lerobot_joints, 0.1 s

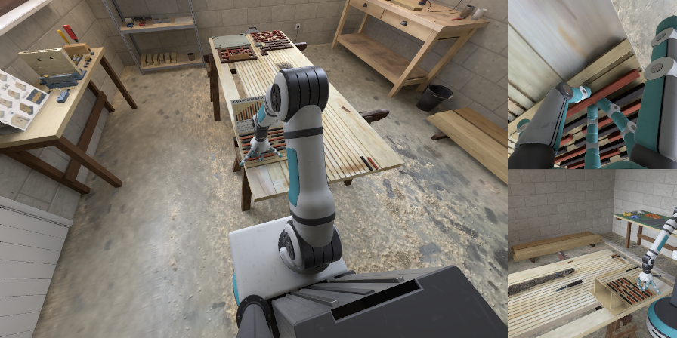R joints 2 37 106 0 37 -2, 580 -18 776, 0 0 -100, 100 0 0, 18, tips 0 -18 146, 113 -37 129, 10 12 146, -10 14 146, -112 -36 130. Torso joints 604. Base. Head -15 56. Camera 11 168 1538, 54 -14 -83, -26 -97 0
{"j1.pos": 2.1, "j2.pos": 37.3, "j3.pos": 105.7, "j4.pos": 0.2, "j5.pos": 36.9, "j6.pos": -2.1, "grip.pos": 11, "thumb_x.pos": 0.0, "thumb_y.pos": -17.7, "thumb_z.pos": 146.3, "index_x.pos": 112.8, "index_y.pos": -36.7, "index_z.pos": 129.2, "middle_x.pos": 10.5, "middle_y.pos": 12.3, "middle_z.pos": 145.6, "ring_x.pos": -10.1, "ring_y.pos": 14.0, "ring_z.pos": 146.4, "little_x.pos": -111.6, "little_y.pos": -36.2, "little_z.pos": 130.3, "t1.pos": 604.1, "forward.pos": 0.0, "left.pos": 0.0, "turn_left.pos": 0.0, "pan.pos": -14.9, "tilt.pos": 56.0}

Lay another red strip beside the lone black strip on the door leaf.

{"j1.pos": 2.0, "j2.pos": 37.6, "j3.pos": 105.6, "j4.pos": 0.0, "j5.pos": 37.0, "j6.pos": -1.9, "grip.pos": 9, "thumb_x.pos": 0.0, "thumb_y.pos": -13.9, "thumb_z.pos": 146.3, "index_x.pos": 112.2, "index_y.pos": -36.0, "index_z.pos": 129.5, "middle_x.pos": 11.5, "middle_y.pos": 15.4, "middle_z.pos": 146.4, "ring_x.pos": -7.2, "ring_y.pos": 10.1, "ring_z.pos": 146.4, "little_x.pos": -113.4, "little_y.pos": -36.4, "little_z.pos": 128.6, "t1.pos": 603.9, "forward.pos": 0.2, "left.pos": 0.1, "turn_left.pos": 0.0, "pan.pos": -14.7, "tilt.pos": 56.0}
